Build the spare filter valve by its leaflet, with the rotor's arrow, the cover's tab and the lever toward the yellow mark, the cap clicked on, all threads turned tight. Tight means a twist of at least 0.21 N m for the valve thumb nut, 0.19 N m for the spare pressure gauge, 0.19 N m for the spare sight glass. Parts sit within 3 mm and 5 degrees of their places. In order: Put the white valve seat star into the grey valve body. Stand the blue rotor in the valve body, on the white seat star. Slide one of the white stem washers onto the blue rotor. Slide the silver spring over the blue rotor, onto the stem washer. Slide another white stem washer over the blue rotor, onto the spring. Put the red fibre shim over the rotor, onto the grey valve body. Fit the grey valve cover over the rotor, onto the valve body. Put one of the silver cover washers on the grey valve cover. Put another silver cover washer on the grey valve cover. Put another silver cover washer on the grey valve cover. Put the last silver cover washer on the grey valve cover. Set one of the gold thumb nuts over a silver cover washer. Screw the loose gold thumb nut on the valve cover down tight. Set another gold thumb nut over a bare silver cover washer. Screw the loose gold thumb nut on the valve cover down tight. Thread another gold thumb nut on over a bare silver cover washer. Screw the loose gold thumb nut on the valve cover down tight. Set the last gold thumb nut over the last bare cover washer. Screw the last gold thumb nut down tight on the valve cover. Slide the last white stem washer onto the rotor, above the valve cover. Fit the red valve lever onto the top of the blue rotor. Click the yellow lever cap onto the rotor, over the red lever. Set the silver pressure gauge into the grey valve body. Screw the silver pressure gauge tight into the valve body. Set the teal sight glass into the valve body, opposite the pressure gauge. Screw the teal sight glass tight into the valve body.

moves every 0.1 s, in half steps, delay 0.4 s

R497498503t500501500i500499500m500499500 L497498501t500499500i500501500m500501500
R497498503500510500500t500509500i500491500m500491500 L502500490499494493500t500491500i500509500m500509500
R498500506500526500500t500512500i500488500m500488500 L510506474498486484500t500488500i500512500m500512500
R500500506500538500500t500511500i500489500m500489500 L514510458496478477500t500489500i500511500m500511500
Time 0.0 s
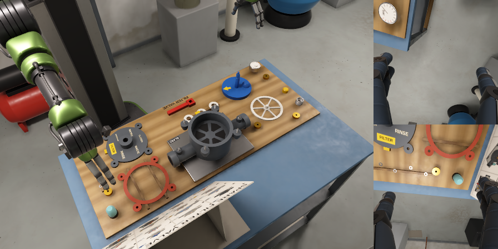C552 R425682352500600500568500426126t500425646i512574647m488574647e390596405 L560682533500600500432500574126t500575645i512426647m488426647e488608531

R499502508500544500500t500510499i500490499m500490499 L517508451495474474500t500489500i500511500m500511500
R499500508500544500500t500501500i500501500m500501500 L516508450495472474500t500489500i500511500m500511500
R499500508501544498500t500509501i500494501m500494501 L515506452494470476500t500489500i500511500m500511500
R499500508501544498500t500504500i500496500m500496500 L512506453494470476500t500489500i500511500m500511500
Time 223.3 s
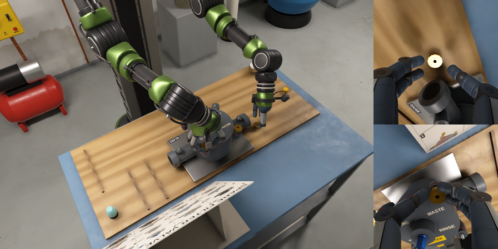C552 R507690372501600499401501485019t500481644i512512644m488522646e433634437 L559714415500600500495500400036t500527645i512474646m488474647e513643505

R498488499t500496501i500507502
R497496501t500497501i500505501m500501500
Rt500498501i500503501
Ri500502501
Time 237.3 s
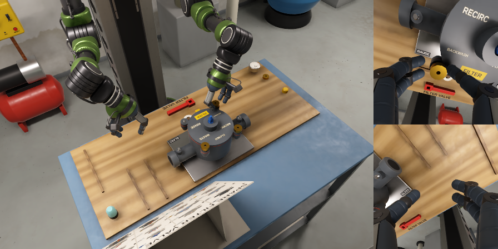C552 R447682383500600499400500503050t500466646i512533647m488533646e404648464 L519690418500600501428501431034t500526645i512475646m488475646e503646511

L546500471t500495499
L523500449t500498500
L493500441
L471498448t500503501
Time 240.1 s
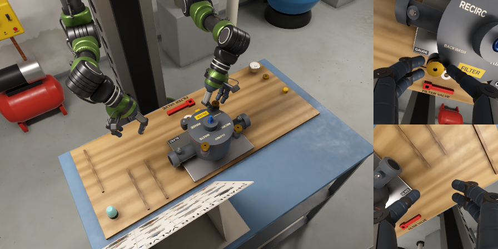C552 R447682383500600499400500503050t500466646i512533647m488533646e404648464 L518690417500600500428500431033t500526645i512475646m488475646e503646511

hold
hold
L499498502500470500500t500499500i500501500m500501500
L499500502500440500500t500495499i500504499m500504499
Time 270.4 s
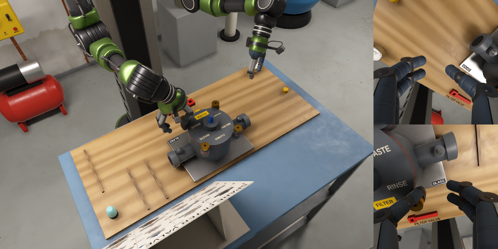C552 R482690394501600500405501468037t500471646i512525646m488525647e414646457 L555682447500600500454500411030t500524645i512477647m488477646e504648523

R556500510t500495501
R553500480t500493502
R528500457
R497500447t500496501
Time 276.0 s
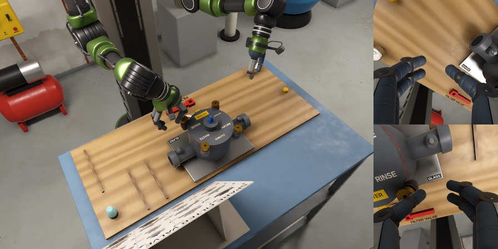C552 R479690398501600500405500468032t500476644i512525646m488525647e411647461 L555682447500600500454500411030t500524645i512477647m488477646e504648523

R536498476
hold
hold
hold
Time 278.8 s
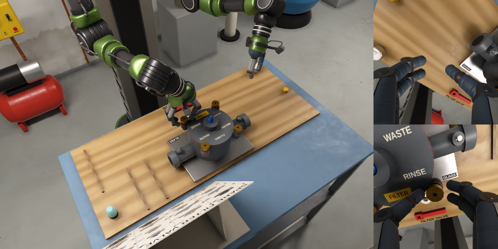C552 R489690399500600500406500467034t500474646i512525646m488525647e416646459 L555682447500600500454500411030t500524645i512477647m488477646e504648523

R465500550t500504499
R497500561
R532500556
R550500542t500498501
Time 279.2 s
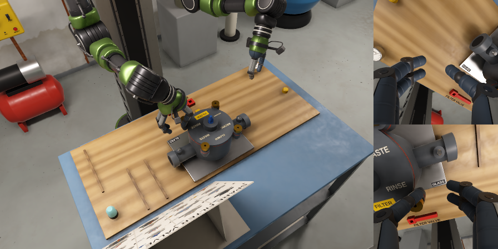C552 R482690394501600499405500468035t500473645i512525646m488525647e414646457 L555682446500600500454500411030t500524645i512477647m488477646e504648523

R557500508t500496501
R556498479
R536498476
hold
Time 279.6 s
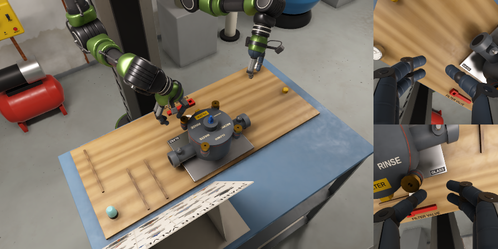C552 R481690404500600499406500467030t500478644i512525646m488525647e410648464 L555682447500600500454500411030t500524645i512477647m488477646e504648523

hold
hold
hold
R500498500500466500500m500499499
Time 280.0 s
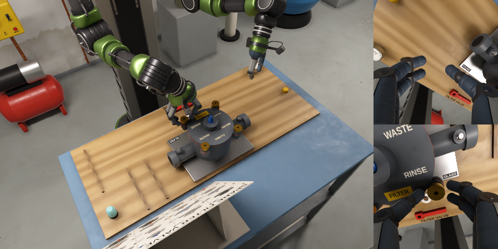C552 R490691401500600500406500467034t500474645i512525646m488525647e415646459 L555682446500600500454500411030t500524645i512477647m488477646e505648522

R500500500500432500500t500503499i500498500m500496499
R500498500500410500500t500502500i500499500m500499500
R497498501502410501500t500504499i500497499m500497499
R497498503502436501500t500502500i500498500m500499500
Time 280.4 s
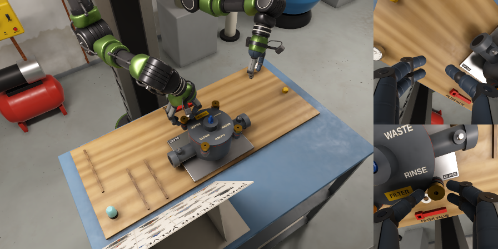C552 R490690401500600500406500466034t500474645i512525646m488525647e416646459 L555682447500600500454500411030t500524645i512477647m488477646e504648523

R497500503t500504499i500496499m500496499
Rt500510497i500492498m500492498
Rt500501500i500499500m500499500
Rt500505499i500496499m500496499
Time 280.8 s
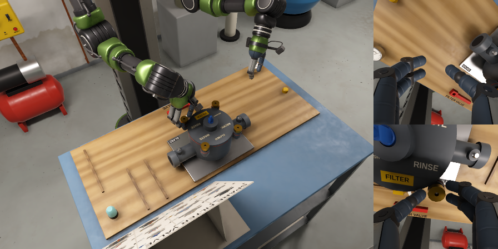C552 R490690401500600500436500424029t500477645i512523646m488523646e421644453 L555682447500600500454500411030t500524645i512477647m488477646e504648523

Rt500500501i500499501m500500501
Rt500511496i500491498m500492498
Rt500521490i500483494m500484494
Rt500524488i500481492m500482493
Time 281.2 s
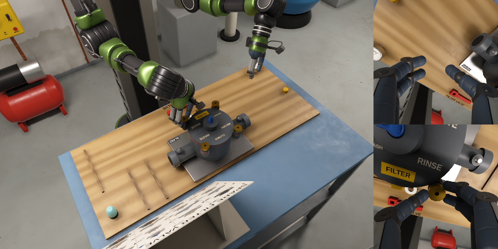C552 R490691401500600500442500419020t500481644i512519646m488518645e422643451 L555682447500600500454500411030t500524645i512477647m488477646e504648523

R497498501500506500500t500524489i500480492m500482493
R498498499500540500500
R498498499498580499500t500518493i500485495m500486495
R498498499498606499500t500517493i500487495m500487495
R498498499499614497500t500520491i500485494m500486494
R498500499499616497500t500523489i500482493m500484493
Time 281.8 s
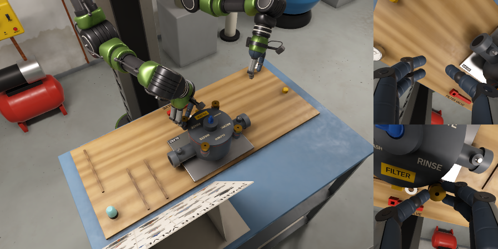C552 R490691401500600500439500420016t500483643i512517645m488516645e422643451 L555682447500600500454500411030t500524645i512477647m488477646e504648523

R498500499499618497500t500524488m500483493
R498498499498618499500
R497498501498610499500
R497498501499576497500
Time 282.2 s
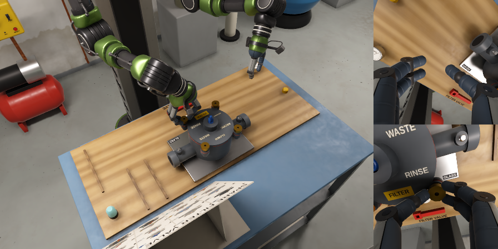C552 R491691401499600500404499472016t500483643i512517645m488516645e416646458 L555682447500600500454500411030t500524645i512477647m488477646e504648523

R497498501499540497500
hold
hold
hold
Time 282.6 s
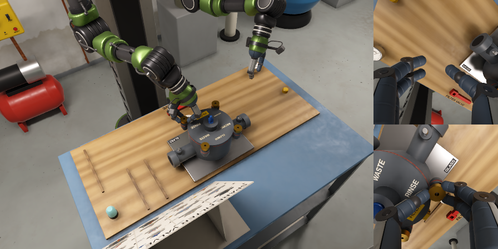C552 R491691401499600500408499540016t500483643i512517645m488516645e412648465 L555682447500600500454500411030t500524645i512477647m488477646e504648523

Rt500518492i500486494m500486495
R497496501t500506498i500495499m500495499
Rt500499500i500501500m500501500
R497496501500496500500t500498500i500502500m500502500
R497498501500466500500t500498500i500502500m500502500
R497498501500434500500
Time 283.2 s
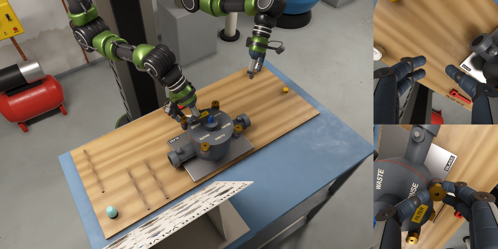C552 R491691401500600500413500549017t500483643i512517646m488516645e411648466 L555682447500600500454500411030t500524645i512477647m488477646e504648523

R499500502500412500500i500501500
R499498502501404498500
R499498502501402498500
R499498502501402498500t500500499
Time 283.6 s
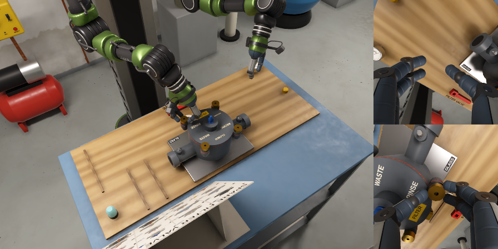C552 R490690401500600500408500538023t500479644i512520646m488518646e411648466 L555682447500600500454500411030t500524645i512477647m488477646e504648523

R497498501500402500500
R497498503500408500500t500497501i500501500m500502500
R497498501501436498500t500500501i500498500m500499500
R499500502t500499502i500501501m500502501
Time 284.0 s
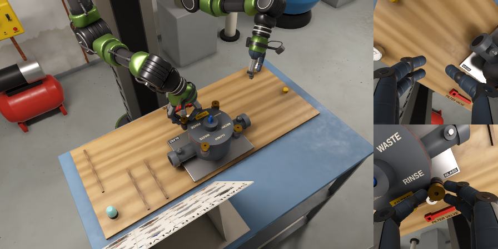C552 R490691401500600500402500480024t500479644i512520646m488519646e414647461 L555682447500600500454500411030t500524645i512477647m488477646e504648523

Ri500499500m500499500
Ri500501500m500502500
Ri500501500
Rt500505500i500496500m500496500
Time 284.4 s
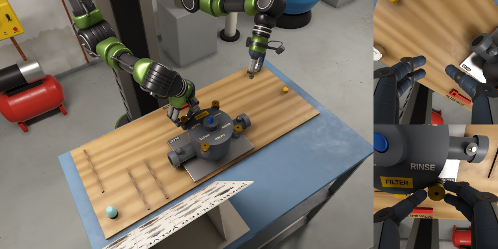C552 R490691401501600500424500435025t500478644i512520646m488519646e419645455 L555682447500600500454500411030t500524645i512477647m488477646e504648523

Rm500496500
Rt500505500
Rt500504499i500497499
Rt500514494i500489496m500489496
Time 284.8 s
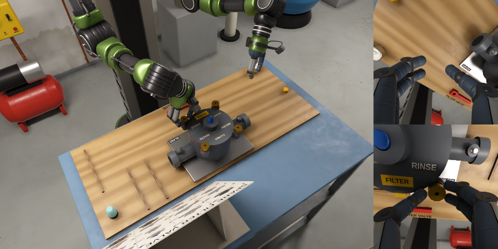C552 R490691401501600500425501434026t500478645i512521646m488521646e419644454 L555682447500600500454500411030t500524645i512477647m488477646e504648523

Rt500524488i500481492m500481492
Rt500526486i500479491m500479491
R497498503i500479491m500479491
R495498502500522500500t500525487
R497498503500562500500
R497498503500598500500m500480492
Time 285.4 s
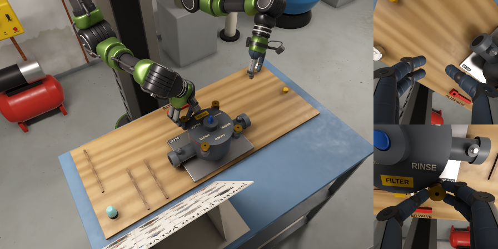C552 R490691401501600500425501434017t500483645i512517646m488517646e419644454 L555682447500600500454500411030t500524645i512477647m488477646e504648523

R497498503500618500500
R496498505500624500500
R496498505500624500500
R498498506499602497500
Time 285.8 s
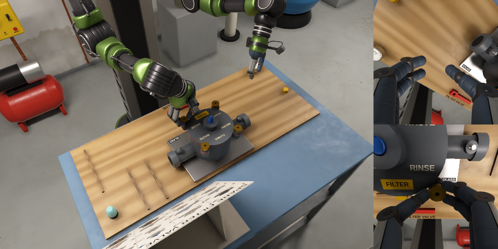C552 R491691401500600500420500441016t500484644i512517646m488516645e418645456 L555682447500600500454500411030t500524645i512477647m488477646e504648523

R499498508499562497500i500483493m500479491
Rt500525488i500486494m500477490
hold
Ri500489495m500476489
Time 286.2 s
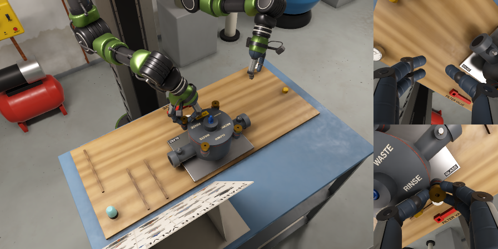C552 R491691401499600500401499516016t500483644i512514645m488517646e412647464 L555682447500600500454500411030t500524645i512477647m488477646e504648523

hold
R502496512t500513495i500494498m500487496
R500496511t500499500i500499500m500499500
R501496509t500498500i500501500m500501500
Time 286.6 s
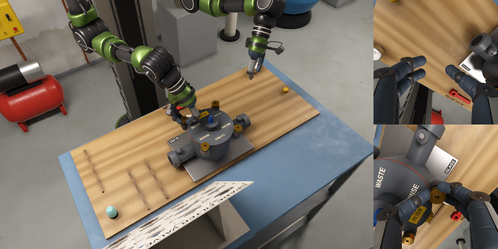C552 R490691400500600499409500542014t500484644i512510645m488519646e411648466 L554682446500600500454500411030t500524645i512477647m488477646e504648523

R501496509t500498500i500502499m500502500
R503496510500478500500t500497500i500504500m500503500
R502498512502434501500m500503500
R501498509502398501500i500503500m500502500
R500498504503378499500i500500499
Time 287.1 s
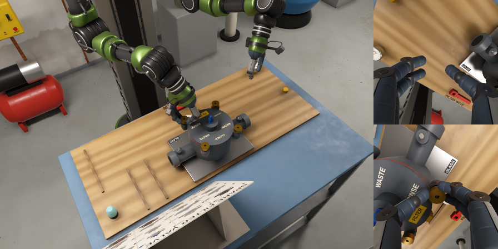C552 R490691400500600499409500542017t500481644i512511646m488520647e411648466 L555682446500600500454500411030t500524645i512477647m488477646e504648523

R501498503501374498500t500500499i500499498
R500498500501372498500
R499498502503396499500t500500501i500500501m500498500
R499498502503440499500t500503500i500497500m500496499
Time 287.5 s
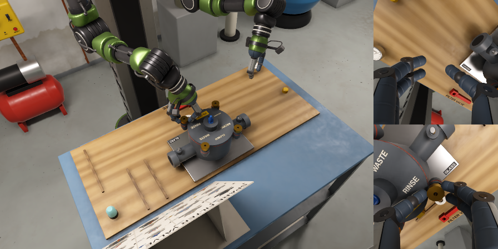C552 R490691401499600499400499510025t500478644i512517646m488523647e412647464 L555682447500600500454500411030t500524645i512477647m488477646e504648523

R499500504t500507499i500494499m500492498
Rt500499501i500503501m500499500
Ri500505501m500502501
Rt500500501i500499500m500499500
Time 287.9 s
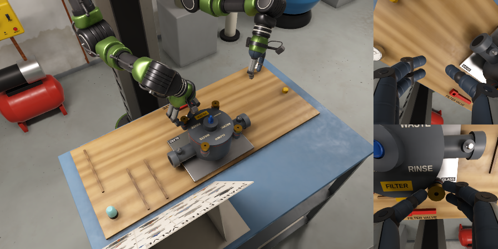C552 R490691401500600499421500438026t500478644i512519645m488523647e419645455 L555682447500600500454500411030t500524645i512477647m488477646e505648523

R497500501500500500500t500510497i500491498m500492498
Rt500519492i500483495m500485495
Rt500519491i500483493m500485494
Rt500516493i500486495m500489496
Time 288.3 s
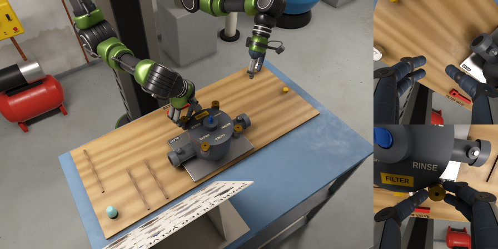C552 R490691401500600500428500431024t500479645i512520646m488520646e420644454 L555682447500600500454500411030t500524645i512477647m488477646e504648523

R497498503t500517493i500485495m500488496
R496496505500506500500i500484495m500487496
R496498505500544500500t500519492i500483494m500486495
R497498503500586500500t500521490i500480492m500484493
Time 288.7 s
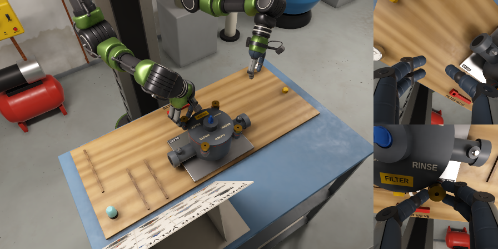C552 R490691401500600500428500431017t500483644i512517646m488516645e420644454 L555682447500600500454500411030t500524645i512477647m488477646e504648523

R499498504500616500500t500524488i500479491m500482492
R499498502501620498500i500478490
R501496496499586497500i500477490m500489496
Ri500474489m500494498
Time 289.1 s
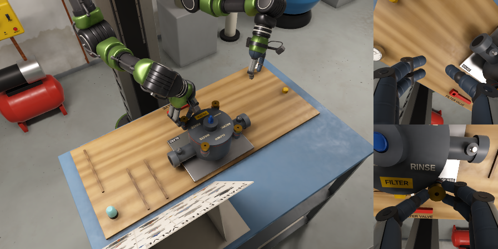C552 R490691401500600500418500442017t500483644i512517646m488516646e419645455 L555682447500600500454500411030t500524645i512477647m488477646e504648523

Rt500521490i500475489m500496499
hold
Ri500473488m500497498
Rt500516493i500479492m500498499
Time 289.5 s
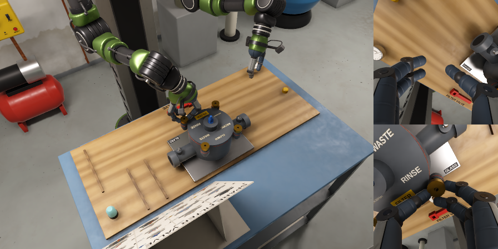C552 R491691403499600501400499500009t500485643i512520647m488502640e413647463 L555682447500600500454500411030t500524645i512477647m488477646e504648523

R496496488t500506498i500493498m500501500
R495494485t500499500i500501500m500502501
Rt500498500i500502500m500504501
R496496488498494499500t500497500i500503500m500505501
R496498490498456499500t500497500i500504500m500506502
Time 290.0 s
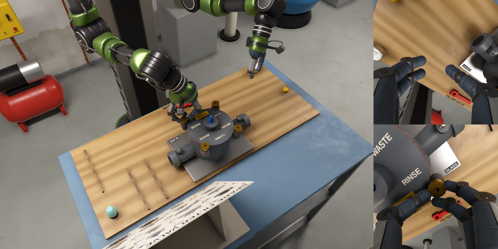C552 R491691403500600501400500503008t500485643i512520647m488500639e413647463 L555682447500600500454500411030t500524645i512477647m488477646e505648522

R495500491498414499500m500507502
R495498491498384499500t500500499i500501500m500508503
R497498492499382497500m500511505
R497496490501416498500t500501500m500514507
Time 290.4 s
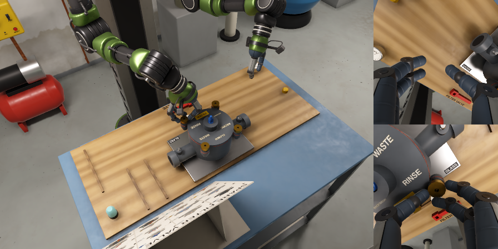C552 R491690403500600500400500502013t500481644i512523647m488501639e413647463 L555682447500600500454500411030t500524645i512477647m488477646e505648522

R497494490501458498500m500517507
Rm500519508
Ri500498500m500522509
Rm500524510
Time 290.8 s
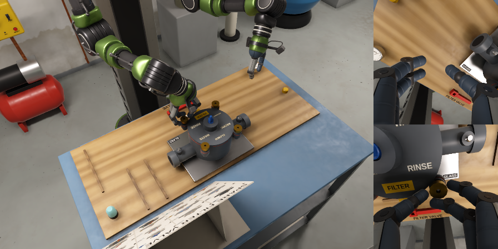C552 R491691403500600500416500445014t500480643i512525647m488497636e418645456 L555682447500600500454500411030t500524645i512477647m488477646e505648522

R496494488t500502500i500495499
R494496483i500494499m500525510
R493498475t500500502i500496499m500523513
Rt500501502i500497499m500515511
